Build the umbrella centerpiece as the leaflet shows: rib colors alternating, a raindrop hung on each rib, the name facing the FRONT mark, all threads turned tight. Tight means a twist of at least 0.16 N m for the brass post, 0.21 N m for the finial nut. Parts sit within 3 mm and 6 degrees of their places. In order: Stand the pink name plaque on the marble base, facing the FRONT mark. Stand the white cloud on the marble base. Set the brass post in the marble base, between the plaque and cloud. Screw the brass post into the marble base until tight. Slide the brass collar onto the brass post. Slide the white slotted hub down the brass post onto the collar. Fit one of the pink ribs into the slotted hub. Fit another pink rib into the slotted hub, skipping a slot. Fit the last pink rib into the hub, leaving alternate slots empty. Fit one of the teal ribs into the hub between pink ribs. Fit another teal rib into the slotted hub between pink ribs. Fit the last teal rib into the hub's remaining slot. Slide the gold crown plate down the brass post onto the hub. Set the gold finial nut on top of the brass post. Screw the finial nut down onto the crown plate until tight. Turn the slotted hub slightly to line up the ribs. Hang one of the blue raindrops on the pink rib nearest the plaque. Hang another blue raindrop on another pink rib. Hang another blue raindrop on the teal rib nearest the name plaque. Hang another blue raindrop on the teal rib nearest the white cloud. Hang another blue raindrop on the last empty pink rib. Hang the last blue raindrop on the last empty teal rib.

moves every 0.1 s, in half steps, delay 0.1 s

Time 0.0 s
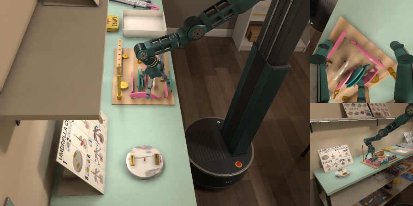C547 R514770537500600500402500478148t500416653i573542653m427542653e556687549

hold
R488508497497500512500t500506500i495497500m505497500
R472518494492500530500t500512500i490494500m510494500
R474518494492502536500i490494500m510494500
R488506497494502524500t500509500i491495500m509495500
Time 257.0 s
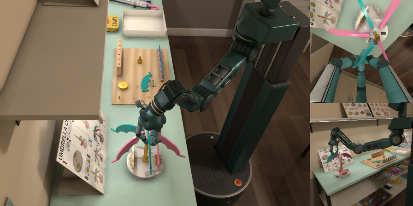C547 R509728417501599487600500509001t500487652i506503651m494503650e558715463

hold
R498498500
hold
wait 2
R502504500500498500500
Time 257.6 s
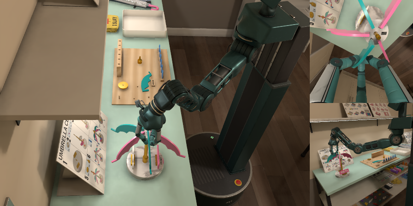C547 R509728417501599487600500509001t500487652i506503651m494503650e558715463

R506508501500498502500
R504510501
R502510500
R500512500
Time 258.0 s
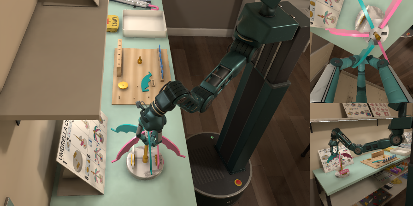C547 R509730417500599487600501509001t500487652i506503651m494503650e559717464

R500514500
R500516500
R502520500
R502520500
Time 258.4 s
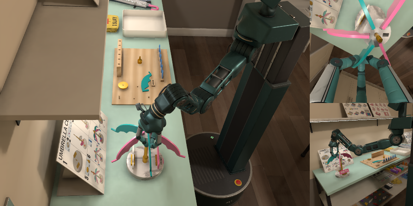C547 R509733417500599487600501509001t500487652i506503651m494503650e559719464

R502516500
R500508500
hold
hold
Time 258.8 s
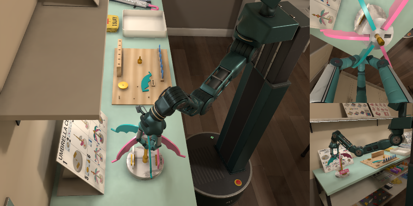C547 R509736417500599487600501509001t500487652i506503651m494503650e560722464

hold
Rt500509496i490494494m509495494
Rt500499500i499500500m501500500
Ri501500500m499500500
Rt500499500i501501500m499501500
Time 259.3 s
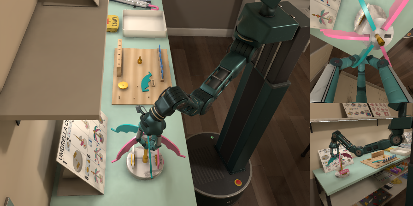C547 R509736417500599487600501509004t500485653i507504652m493504651e560722464

Rt500499499i502501499m498501499
Rt500498499i502501499m498501499
Rt500495499i508505500m493504501
Ri509505501m493504502
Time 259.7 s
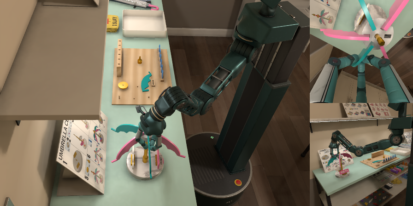C547 R509736417500599487600501509008t500482652i509505651m491505650e560722464

Rt500498500i507504501m494504502
Rt500501500i503502501m496502501
R500492502
R499478504
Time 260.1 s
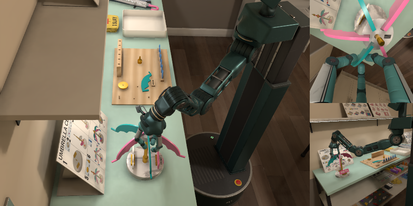C547 R509736417500599487600501509021t500480652i516509652m484509652e560721464

R499466506
R499460506
R497470504
R498484502
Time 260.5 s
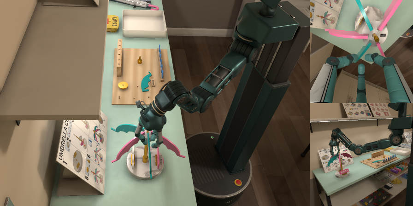C547 R509729418500599487600501509021t500481652i517510652m484509652e559718464

hold
hold
Rt500502500i498499500m502499500
Rt500504500i496498500m504498500
Rt500504500
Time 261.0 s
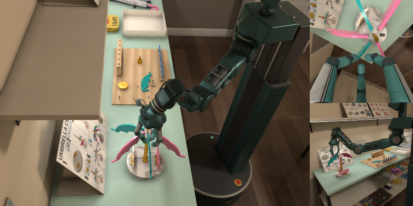C547 R509728418500599487600501509020t500481652i516509652m484509652e558716464

Rt500504500i496498500m504498500
Rt500504500i496498500m504498500
Rt500504500i496498500m504498500
Rt500504500i496498500m504498500
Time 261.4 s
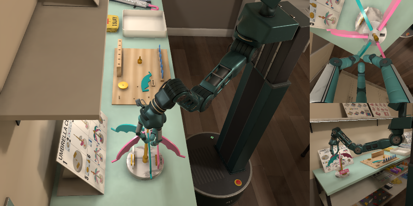C547 R509728418500599487600501509010t500487652i511507652m489507653e558716464

Rt500504500i496498500m504497500
Rt500504500i496498500m504497500
Rt500504500i496497500m505497500
Rt500505500i496498500
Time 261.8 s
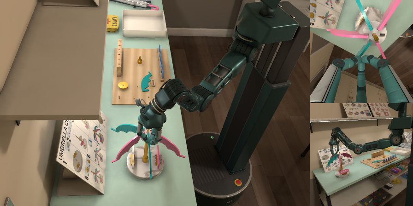C547 R509728418500599487600501509001t500491652i508504653m493504653e558716464

Rt500504498i494497497m506497497
Rt500505498i493496496m507496496
Rt500505497i493496496
Rt500505498
R500496500
R497486504493500507500
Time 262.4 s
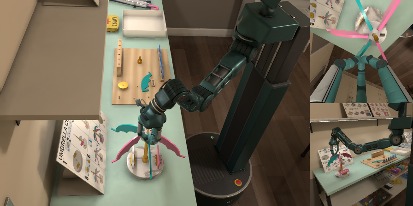C547 R509728418500599487600501509000t500492653i507504653m493504653e558716464

R490472512487502514500
R475462538480508521500
R458454566479514527500
R445464592481520525500
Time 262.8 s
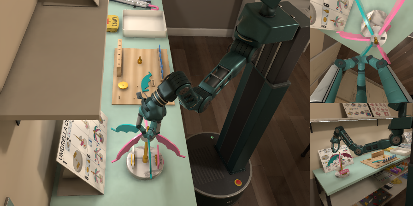C547 R505722422488597477599513505000t500492653i507504653m493504654e557719466

R440478607488522522500
R441498615495524517500
R445512616502524513500
R451524617505526507500
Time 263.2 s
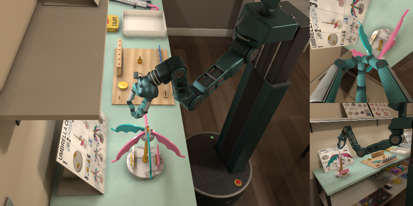C547 R493718444470591473595528488000t500492653i507504653m493504654e552728476

R457532618508526503500
R465542620510526500500
R469548618511524498500
R474552615511524494500
